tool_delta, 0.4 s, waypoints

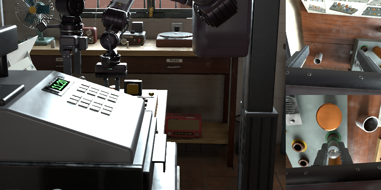R -115 443 1662, 1 100 0, -100 1 7, 26. L -210 298 1368, 0 100 0, 9 0 100, 110. Base. Camera 561, 0 26 97, 100 0 0

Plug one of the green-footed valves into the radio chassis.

R500499509500500500487 L500500500500500500500 B500500500
